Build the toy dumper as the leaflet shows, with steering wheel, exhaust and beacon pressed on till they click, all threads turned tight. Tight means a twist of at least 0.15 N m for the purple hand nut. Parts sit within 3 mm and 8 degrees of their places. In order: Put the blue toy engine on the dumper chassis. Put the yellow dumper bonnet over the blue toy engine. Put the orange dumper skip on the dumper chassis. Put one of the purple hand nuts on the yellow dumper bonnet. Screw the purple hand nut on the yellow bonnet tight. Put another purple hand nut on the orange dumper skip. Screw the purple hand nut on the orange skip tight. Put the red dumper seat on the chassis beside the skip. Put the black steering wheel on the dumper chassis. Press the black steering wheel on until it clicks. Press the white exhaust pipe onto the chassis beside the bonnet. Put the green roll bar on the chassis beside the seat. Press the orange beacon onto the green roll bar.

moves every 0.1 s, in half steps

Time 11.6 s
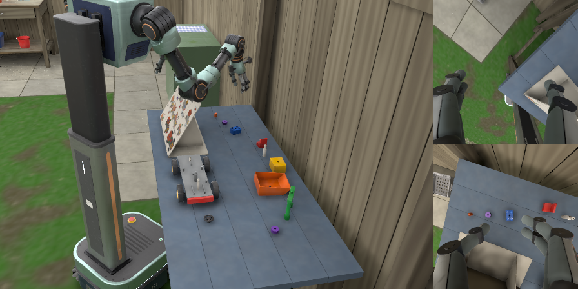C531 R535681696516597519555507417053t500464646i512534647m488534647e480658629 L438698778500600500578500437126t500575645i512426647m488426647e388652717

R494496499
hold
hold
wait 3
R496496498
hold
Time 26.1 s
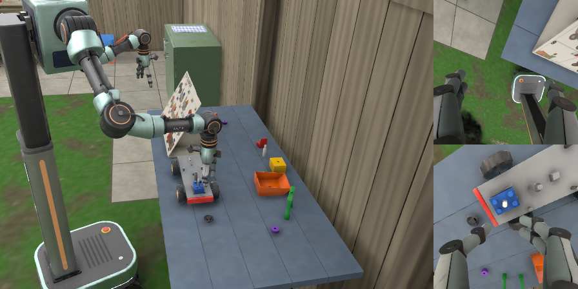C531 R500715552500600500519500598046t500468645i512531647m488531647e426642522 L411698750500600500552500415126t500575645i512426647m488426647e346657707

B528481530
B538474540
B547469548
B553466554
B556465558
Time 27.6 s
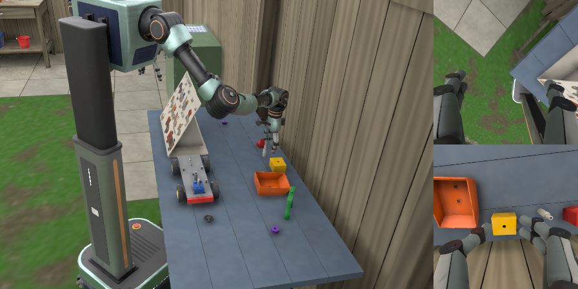C531 R567715613500600500484500599046t500468645i512531647m488531647e509642561 L415698769500600500578500438126t500575645i512426647m488426647e370657707

hold
hold
hold
hold
hold
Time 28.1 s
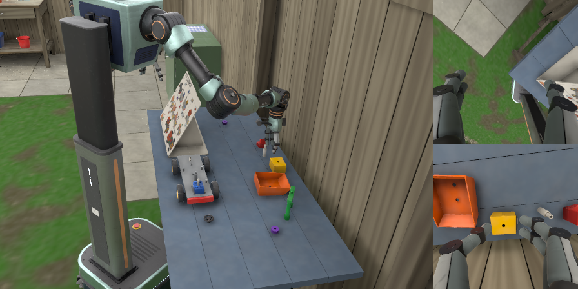C531 R568716614500600500484500599046t500468645i512531647m488531647e509642562 L417698770500600500578500438126t500575645i512426647m488426647e370657707

hold
R502502500500476500500t500496500i500504500m500504500
R508506501500450500500t500487500i500513500m500513500
R514510499500422500500t500486500i500514500m500514500
R516512498500402500500t500490500
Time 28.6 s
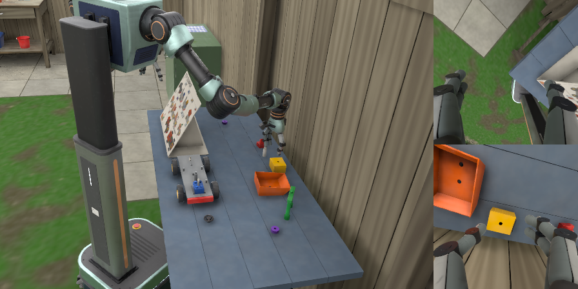C531 R570718614500600500447500585068t500456645i512542647m488542647e510643564 L417698770500600500578500438126t500575645i512426647m488426647e370657707

R518514498500394500500
R518514498500390498500
R518514500500390498500
R518514500500394500500
R514510499500412500500
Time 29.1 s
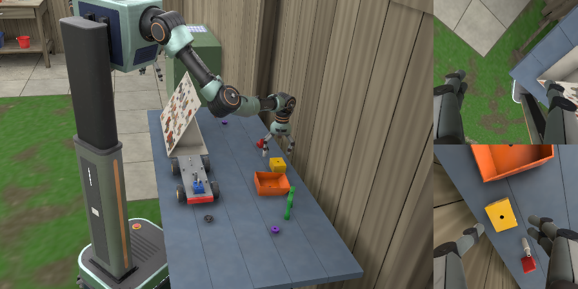C531 R575722614500600500400500508074t500454645i512545647m488545647e511645570 L416698770500600500578500438126t500575645i512426647m488426647e370657707

R510508499500432498500
R504502498500462498500
hold
R498496498500498500500
hold
hold
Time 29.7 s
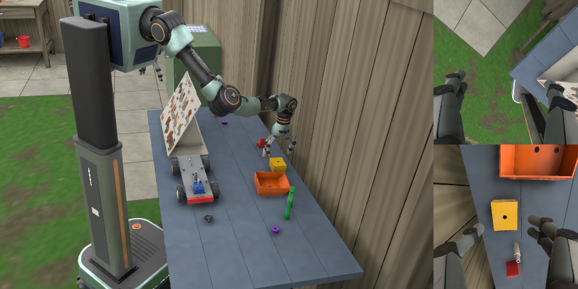C531 R576723613500600500401500484074t500454645i512545647m488545647e511645572 L416698770500600500578500438126t500575645i512426647m488426647e370657707

R498518498
R500538498
R500550498
R500550500
R498544500
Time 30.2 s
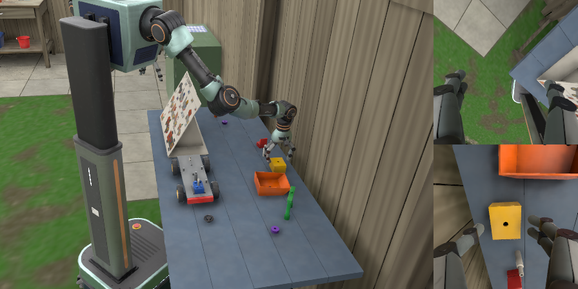C531 R577732613500600500401500484074t500454645i512545647m488545647e510648578 L416698770500600500578500438126t500575645i512426647m488426647e370657707

R498532500
R498516498
hold
hold
R496496500
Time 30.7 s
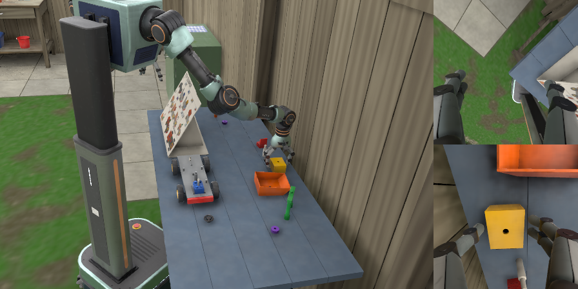C531 R577737613500600500401500484074t500454645i512545647m488545647e510648581 L416698770500600500578500438126t500575645i512426647m488426647e370657707

hold
hold
Rt500505500i500496500m500496500
Rt500512500i500488500m500488500
Rt500512500i500488500m500488500
Rt500511500i500488500m500488500
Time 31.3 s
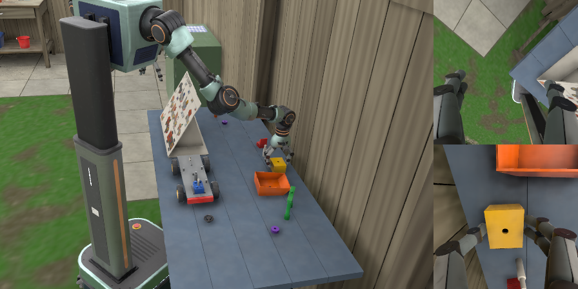C531 R577737613500600500401500484056t500463645i512537647m488537647e510649581 L416698770500600500578500438126t500575645i512426647m488426647e370657707

Rt500506499i500496499m500496499
Rt500513497i500491498m500491498
Rt500521494i500485497m500486497
Rt500521494i500484497m500484497
R496494500500504500500t500523494i500482496m500482496
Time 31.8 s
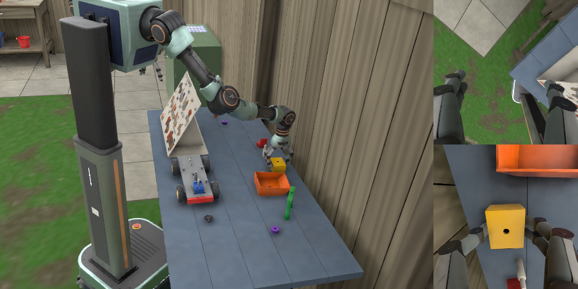C531 R577737613500600500401500484051t500467645i512534646m488534646e510649581 L417698770500600500578500438126t500575645i512426647m488426647e370657707

R488472495500524500500t500522494
R479446490500548500500
R469424485500568500500
R463412484500580500500
R463408484500584500500
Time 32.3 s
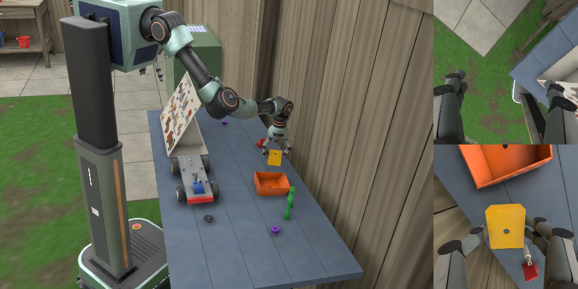C531 R572723611501600500404501527050t500467645i512534646m488534646e509645566 L416698770500600500578500438126t500575645i512426647m488426647e370657707

R463406486502586500500
R463408486502584502500
R467420487502574502500
R473434489500562502500
R483458492500538502500
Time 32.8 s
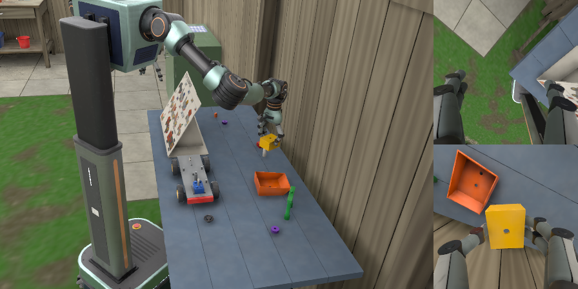C531 R564703608501600500442500581050t500467645i512534646m488534646e515624548 L416698770500600500578500438126t500575645i512426647m488426647e370657707

hold
hold
R498498500
hold
B495504494
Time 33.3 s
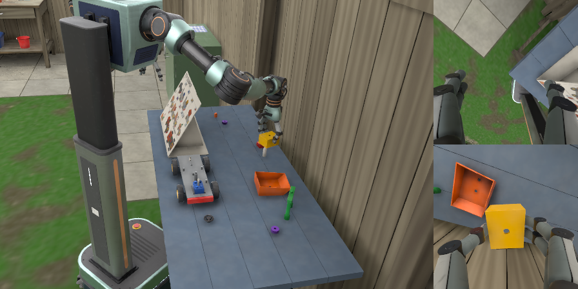C531 R563701608500600500447500585050t500467645i512534646m488534646e516620547 L417698770500600500578500438126t500575645i512426647m488426647e370657707

B486511484
B474520471
B464528460
B456535451
B451540445
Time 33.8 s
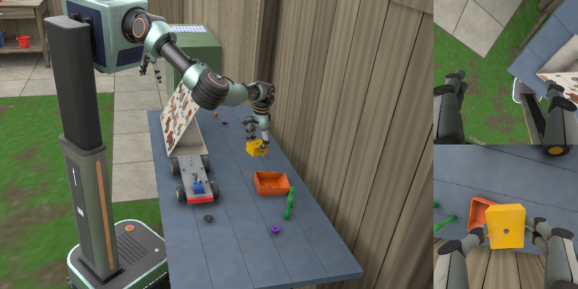C531 R544701587499600500456500590050t500467645i512534646m488534646e492619531 L416698764499600500571501430126t500575645i512426647m488426647e363657707

B448542441
R498496502500502498500 B451540444
B454538446
B461533454
B468526462
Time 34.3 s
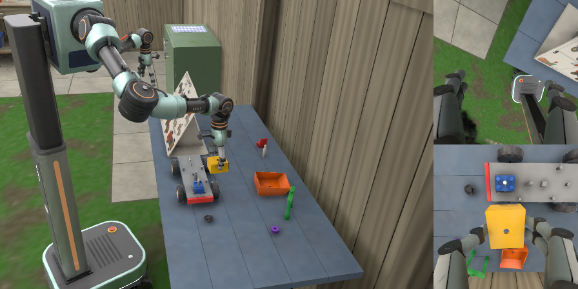C531 R504701555500600500476500597050t500467645i512534646m488534646e442621511 L413698753500600500556500417126t500575645i512426647m488426647e351657707

B478517475
B489508487
hold
hold
hold
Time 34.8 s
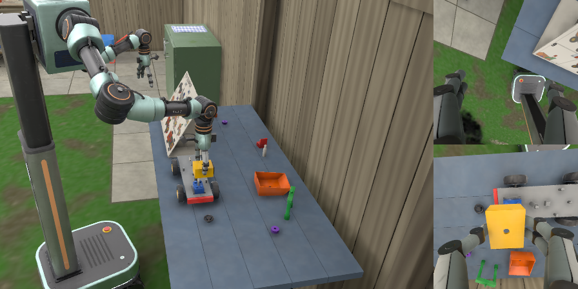C531 R494701548500600500480500598050t500467645i512534646m488534646e430621507 L412698751500600500552500415126t500575645i512426647m488426647e348657708

hold
hold
hold
hold
hold
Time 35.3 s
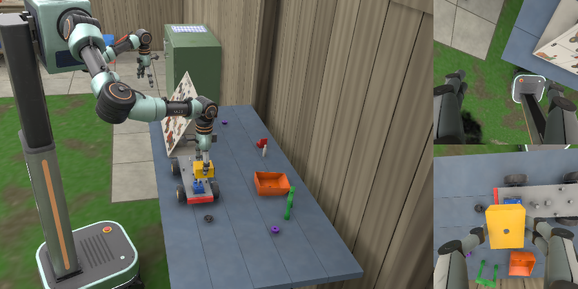C531 R494701548500600500480500598050t500467645i512534646m488534646e430620507 L412698751500600500552500415126t500575645i512426647m488426647e347657708

hold
hold
R494500501500524500500
R489504505500550500500
R487508507500578500500
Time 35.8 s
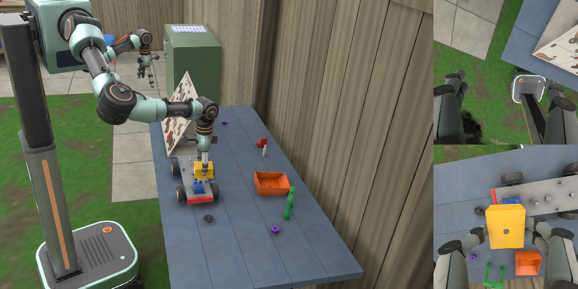C531 R494702549500600500496500600050t500467645i512534646m488534646e429621507 L412698751500600500552500415126t500575645i512426647m488426647e348657708

R487512509500598500500
R487514511500608500500
R487514511500608500500
R487512511500610500500
R485512511500608500500
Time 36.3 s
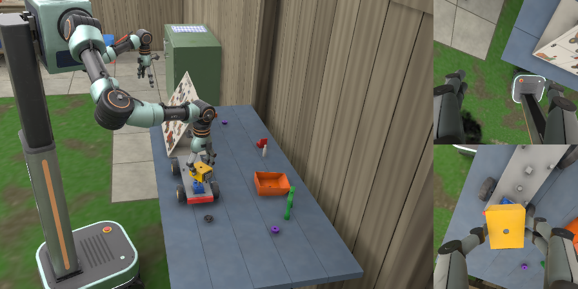C531 R492706551500600500576500565050t500467645i512534646m488534646e427626509 L412698751500600500552500415126t500575645i512426647m488426647e348657708

R487510509500588500500
R489506507500566500500
R494502503500538500500
hold
hold
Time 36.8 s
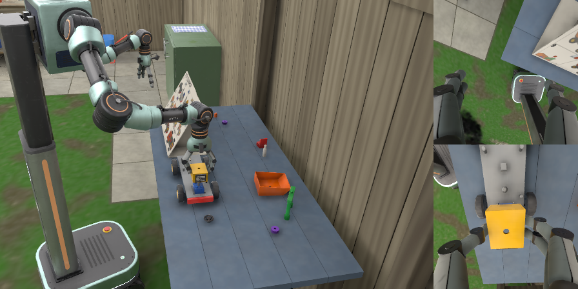C531 R490708553500600500598500520050t500467645i512534646m488534646e426629510 L412698751500600500552500415126t500575645i512426647m488426647e348657708

hold
R496510500500500498500
R496526500498500496500
R496536500
R498536500
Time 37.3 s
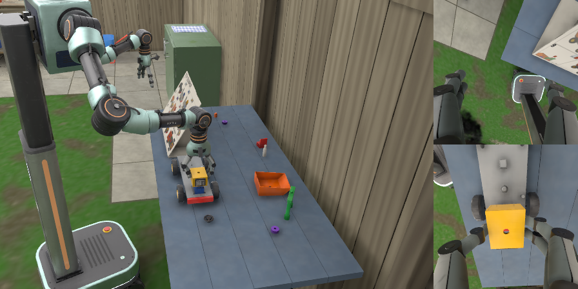C531 R490713553501600500598499520050t500467645i512534646m488534646e424633512 L412698751500600500552500415126t500575645i512426647m488426647e348657708

R498532500
R498528500
R498526500
R498524500
R498522500
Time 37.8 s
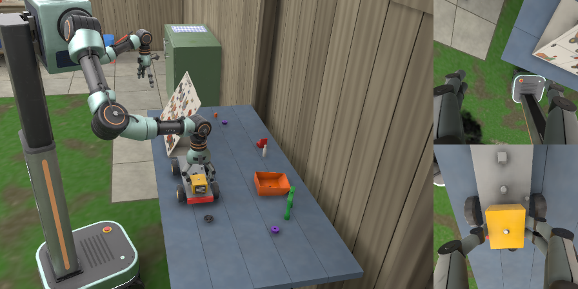C531 R490721553501600499598499520050t500467645i512534646m488534646e421640517 L412698751500600500552500415126t500575645i512426647m488426647e348657708

R498518500
R496510502
R496504500
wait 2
R498498500t500511498i500491499m500491499
Rt500499500i500499500m500499500
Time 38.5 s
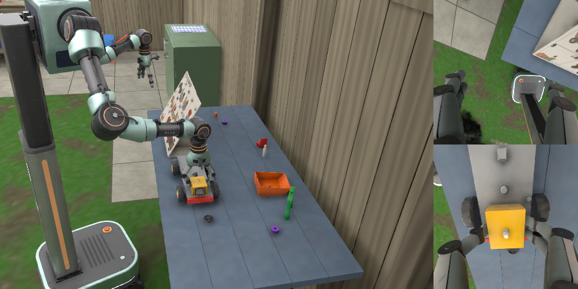C531 R490723553501600499598499521051t500466645i512535646m488534646e421642519 L412698751500600500552500415126t500575645i512426647m488426647e348657708

R498496500t500498500i500501500m500501500
R498492498t500498500i500503500m500503500
R498474498t500497500i500504500m500504500
R500452500t500494500i500506500m500506500
R506426501i500504500m500504500
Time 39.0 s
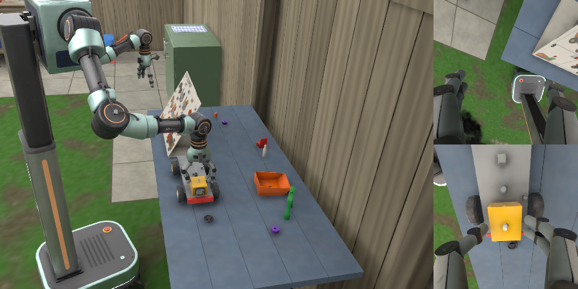C531 R490717553501600499598499520062t500461645i512539646m488539647e422639516 L412698751500600500552500415126t500575645i512426647m488426647e348657708

R518416500
R548436501
R572476503502500502500
R566510504
R540526504
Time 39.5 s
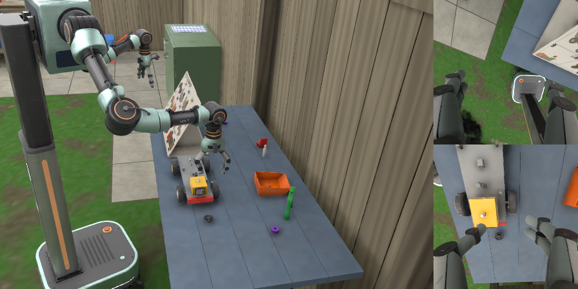C531 R503709553500600500598500520065t500458645i512541646m488540646e430638520 L412698751500600500552500415126t500575645i512426647m488426647e348657708

R516522502
hold
hold
hold
B500499501
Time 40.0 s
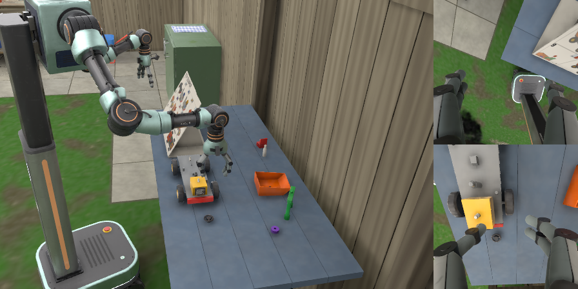C531 R505711553501600500598499521065t500458645i512541646m488540646e431641524 L412698751500600500552500415126t500575645i512426647m488426647e347657708

B500493507
B502481519
B503465533
B505452545
B506442554
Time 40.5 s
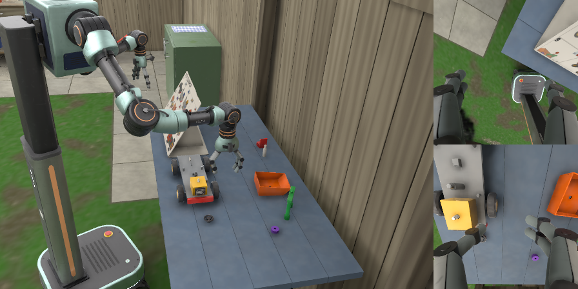C531 R518710558501600500595499530065t500458645i512541646m488540646e445641521 L406698745500600500561500421126t500575645i512426647m488426647e347657698

B508437560
B508435562
B508437562
B507445555
B506452548
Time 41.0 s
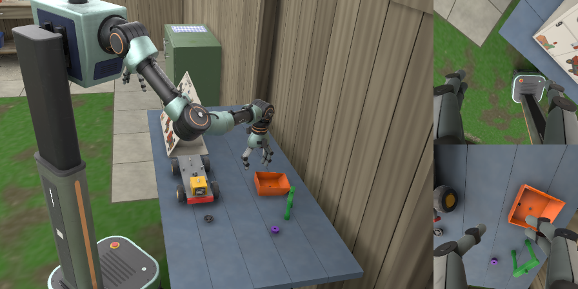C531 R548711571500600500587500550065t500458645i512541646m488540646e483641521 L399698731500600500576500435126t500575645i512426647m488426647e350657672

B504464535
B502478522
B501491509
hold
hold
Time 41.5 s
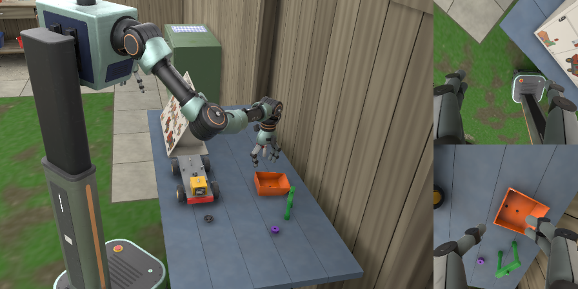C531 R554711576500600500584500554065t500458645i512541646m488540646e496641522 L397698727500600500579500439126t500575645i512426647m488426647e352657664

hold
hold
hold
hold
hold
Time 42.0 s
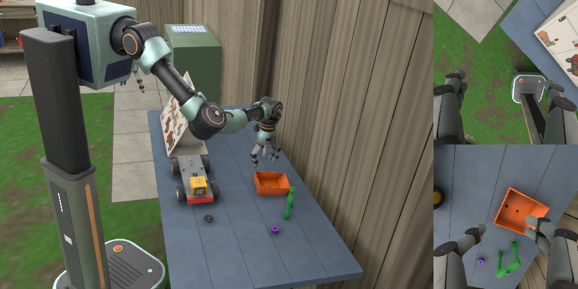C531 R555711576500600500584500554065t500458645i512541646m488540646e496641522 L398698727500600500579500439126t500575645i512426647m488426647e352657664

hold
R500504502500478500500t500499500i500501500m500502500
R506512503500454500500t500490500i500510500m500510500
R514522505500428500500t500482500i500518500m500518500
R520528506500410498500t500475500i500524500m500524500
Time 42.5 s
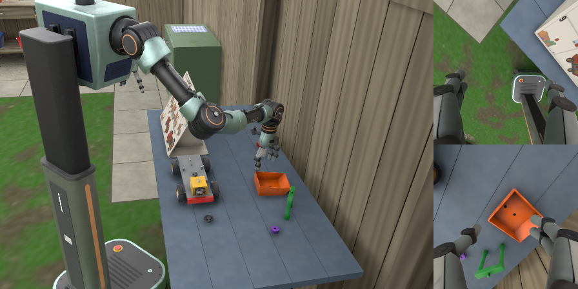C531 R556714577500600500559500581089t500446645i512552647m488552647e496642525 L397698727500600500579500439126t500575645i512426647m488426647e352657664

R519534508500400500500t500477501i500524500m500524500
R518530506498404500500t500484500
R514524505498418498500t500493500
R510516503500440498500
R504508500500466500500
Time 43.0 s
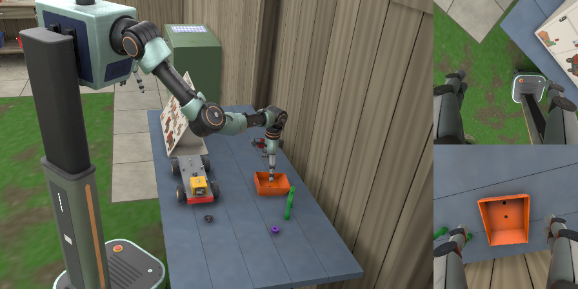C531 R561721578500600500494500600126t500427646i512573647m488573647e496646534 L397698727500600500579500439126t500575645i512426647m488426647e352657664

R500502498500486500500
hold
hold
R498518500
R500540500
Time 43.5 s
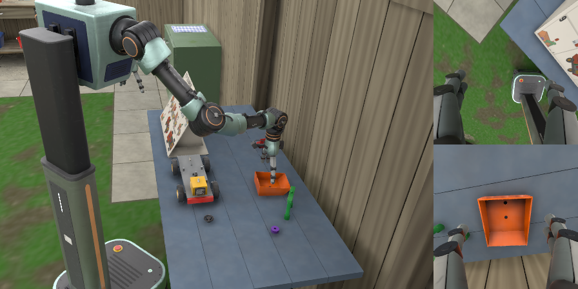C531 R561724578500600500491500600126t500427646i512573647m488573647e496646535 L397698727500600500579500439126t500575645i512426647m488426647e352657664

R498556500
R498556500
R498548500
R498536498
R498518498
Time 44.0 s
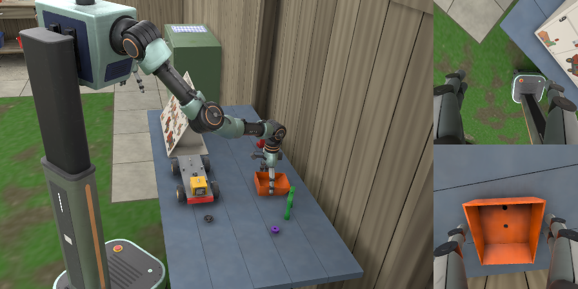C531 R561736578500600500491500600126t500427646i512573647m488573647e495649544 L397698727500600500579500439126t500575645i512426647m488426647e352657664

hold
hold
hold
Rt500508500i500492500m500492500
R498498500t500512500i500488500m500488500
Ri500489500
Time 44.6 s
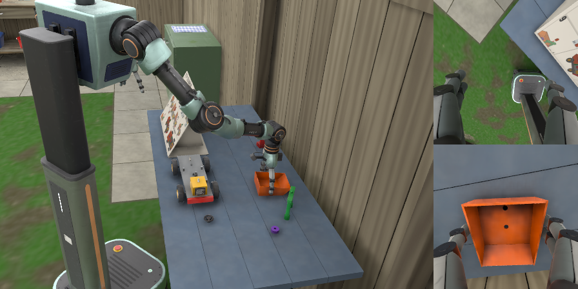C531 R561737578500600500491500600111t500436646i512563647m488563647e495649544 L397698727500600500579500439126t500575645i512426647m488426647e352657664

Rt500508499i500491499m500491499
Rt500499500i500501500m500500499
Rt500501502i500497501m500497501
Rt500508503i500493502m500493502
Rt500514503i500487502m500488502
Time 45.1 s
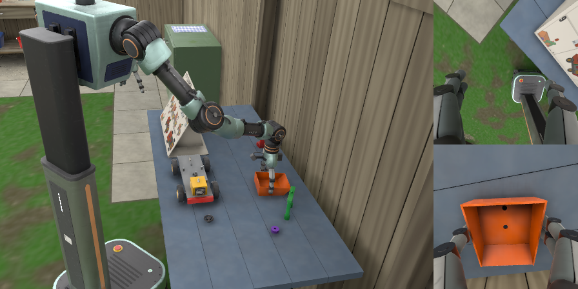C531 R561737578500600500491500600107t500437647i512560647m488560647e495649544 L397698727500600500579500439126t500575645i512426647m488426647e352657664

R490486501500496498500m500490502
R473466505500486500500t500516501i500486501m500487501
R447450513500470500500t500516501
R420444520500454500500
R399446526500444500500
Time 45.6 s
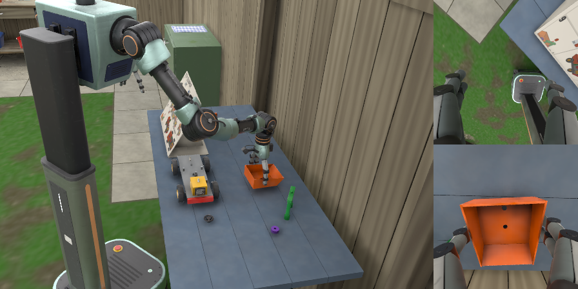C531 R552729581501600500473500596105t500437646i512559647m488559647e490650534 L398698727500600500579500439126t500575645i512426647m488426647e352657664

R388446531500436500500
R386450533500434500500
R382450535500430502500
R380452533500430502500
R380456535500430502500
